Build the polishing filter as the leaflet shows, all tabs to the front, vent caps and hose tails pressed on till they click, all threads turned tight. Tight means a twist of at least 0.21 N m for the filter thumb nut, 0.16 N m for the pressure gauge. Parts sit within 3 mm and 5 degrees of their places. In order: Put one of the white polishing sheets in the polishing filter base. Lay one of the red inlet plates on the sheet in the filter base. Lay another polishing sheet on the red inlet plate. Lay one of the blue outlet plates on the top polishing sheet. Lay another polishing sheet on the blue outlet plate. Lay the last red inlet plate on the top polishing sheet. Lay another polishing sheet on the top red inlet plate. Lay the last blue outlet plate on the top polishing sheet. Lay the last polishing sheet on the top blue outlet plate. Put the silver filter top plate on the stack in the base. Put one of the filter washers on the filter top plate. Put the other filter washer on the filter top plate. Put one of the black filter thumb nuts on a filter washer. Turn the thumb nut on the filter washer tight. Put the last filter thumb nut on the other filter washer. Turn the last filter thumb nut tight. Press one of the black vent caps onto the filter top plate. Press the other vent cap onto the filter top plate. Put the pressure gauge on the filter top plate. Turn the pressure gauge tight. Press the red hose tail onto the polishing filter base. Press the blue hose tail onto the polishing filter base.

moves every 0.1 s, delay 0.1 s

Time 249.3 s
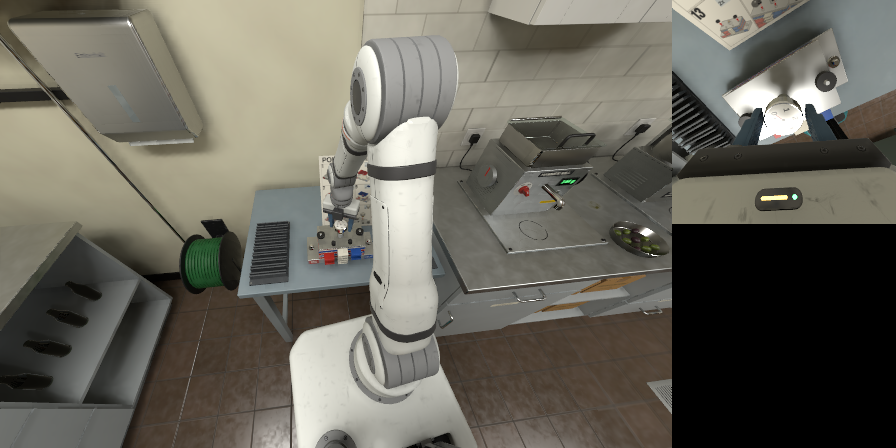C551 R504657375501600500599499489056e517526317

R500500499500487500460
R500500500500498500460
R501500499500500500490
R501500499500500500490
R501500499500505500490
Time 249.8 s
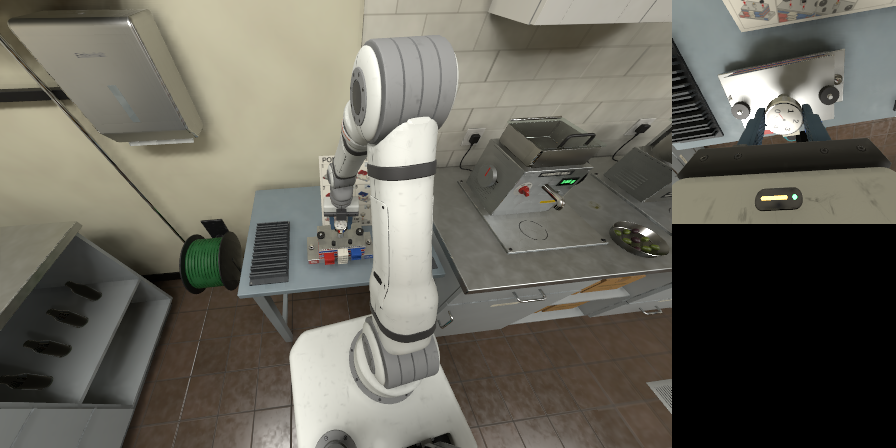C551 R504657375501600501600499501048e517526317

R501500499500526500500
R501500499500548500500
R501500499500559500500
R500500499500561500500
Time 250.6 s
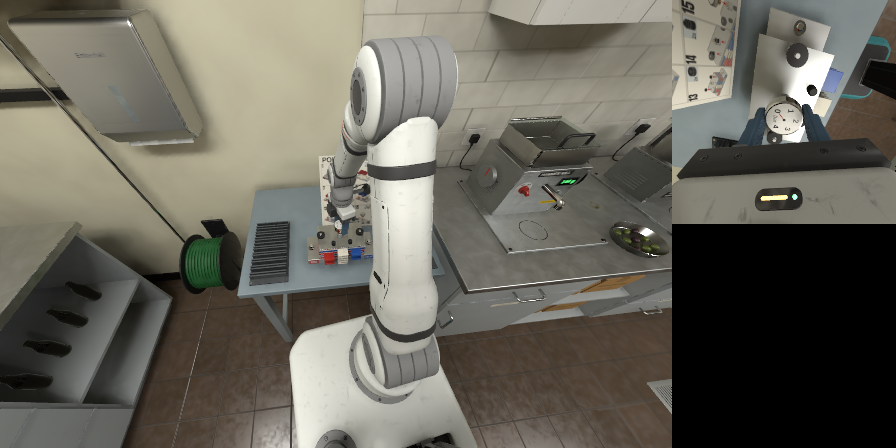C551 R504657375500600500532500405048e517526318

R500500500501561499500
R500500500501561499500
R500500500501561499500
R500500501501561499500
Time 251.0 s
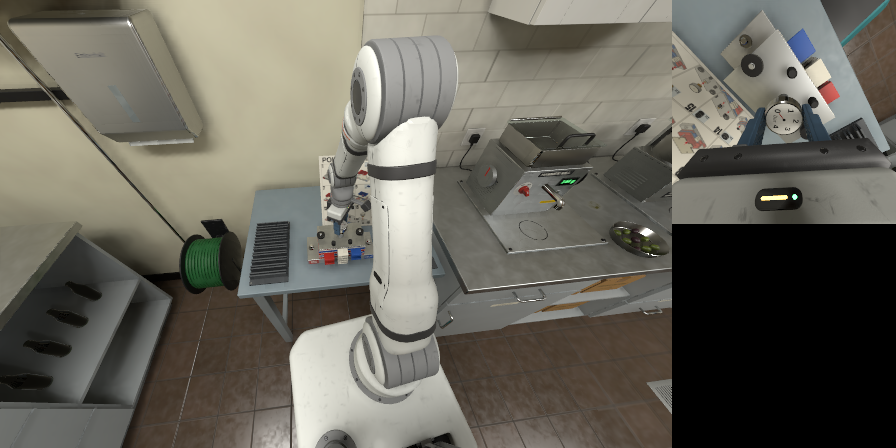C551 R504657374500600500446500416048e517526318

R500500501501561499500
R500500501501560499500
R500500501500560499500
R501500501500561499500
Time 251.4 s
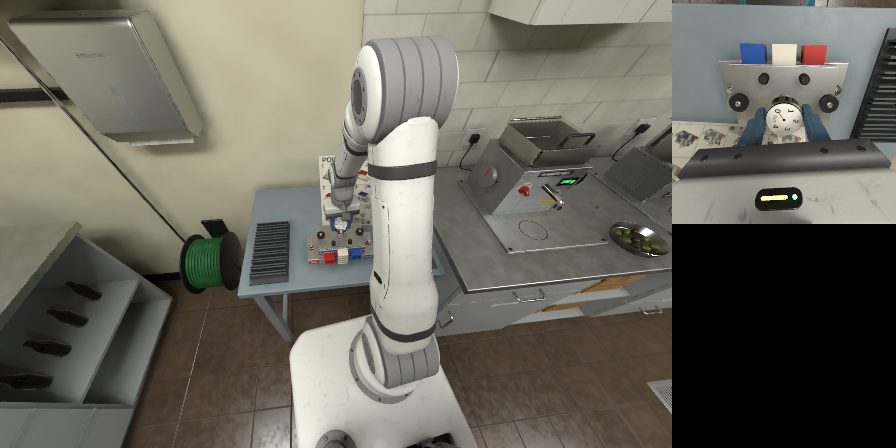C551 R504657374499600500400499501048e517526318

R501500501500561498500
R501500501500560498500
R501500501500560499500
R501500501500561499500
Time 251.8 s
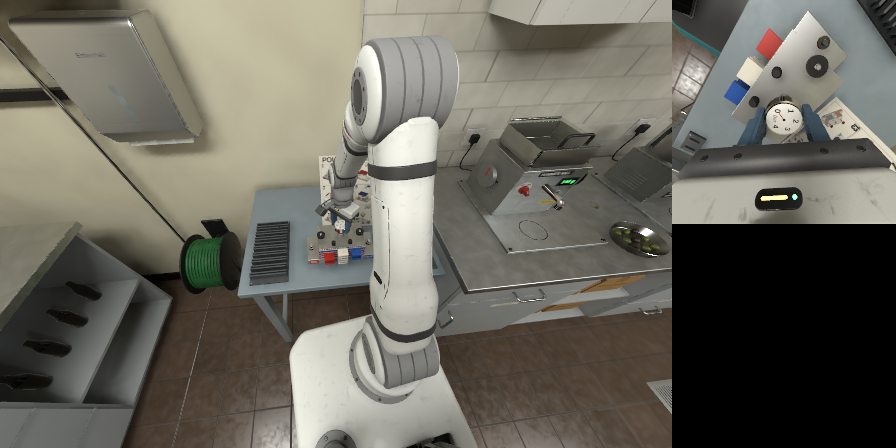C551 R504657375499600501430499571048e517526318

R501500501500561499500
R501500500500561499500
R501500500500561499500
R501500500500561499500
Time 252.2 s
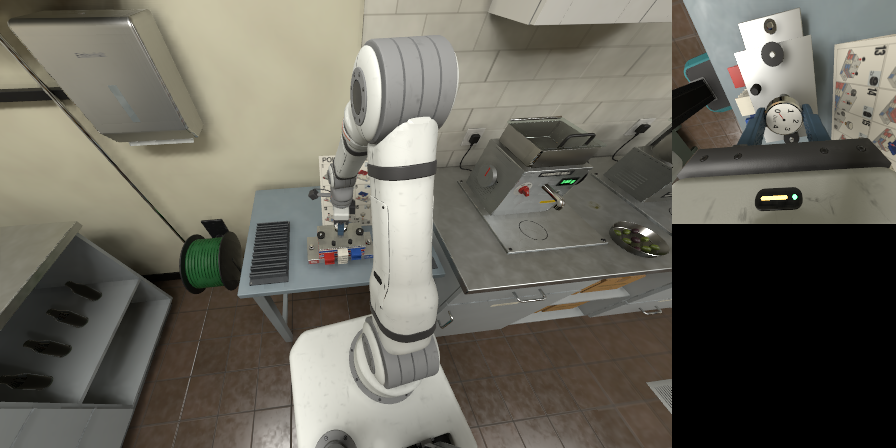C551 R503657375500600501512499599048e517526317

R501500500500560500500
R501500500500556500500
R501500500500536500500
R501500500500514500500
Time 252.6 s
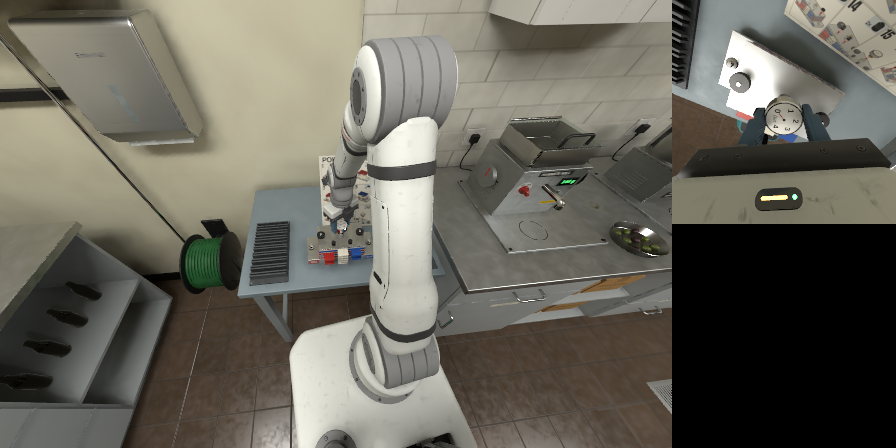C551 R504657375500600501584499554048e517526318

hold
hold
R501500500500499500510
R501500500500499500508
hold
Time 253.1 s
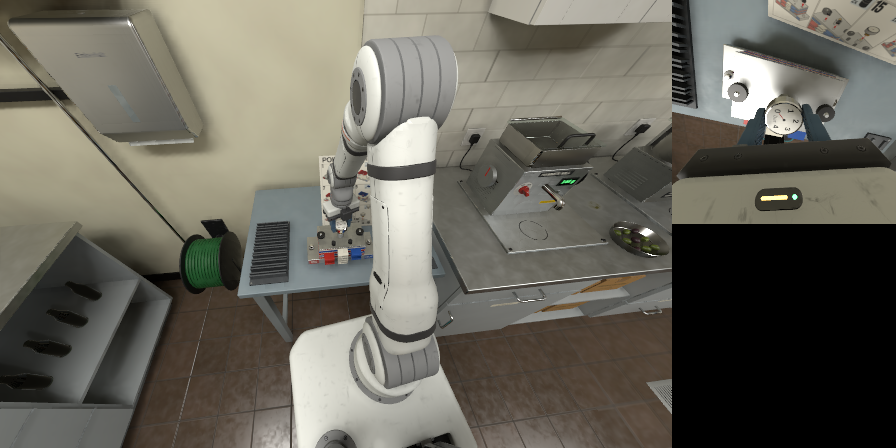C551 R504657375500600501590499544048e517526318

hold
R500500499500496500500
R500500499500475500500
R500499500499452500500
